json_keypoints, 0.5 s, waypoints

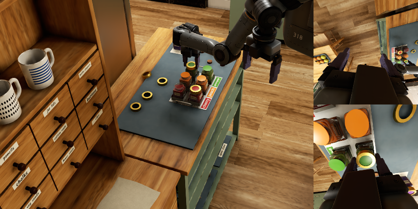R 20 -683 98, -1 0 -100, 41 -91 0, 56. L 316 -54 553, 0 0 -100, 0 -100 0, 94. Base. Camera 1156 522 1333, -44 -60 -67, -76 65 -8
{"right": {"points": [22.1, -682.5, 217.5, 5.0, -648.2, 97.7, 35.9, -717.2, 97.4]}, "left": {"points": [315.9, -54.0, 672.9, 315.9, -111.0, 552.8, 315.8, 3.0, 552.9]}, "base": [0.0, 0.0, 0.000]}

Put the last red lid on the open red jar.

{"right": {"points": [21.7, -683.4, 229.0, -1.3, -643.9, 109.2, 41.5, -723.4, 108.8]}, "left": {"points": [315.9, -54.0, 673.2, 315.9, -111.0, 553.2, 315.9, 3.0, 553.2]}, "base": [-0.1, 0.0, 0.000]}
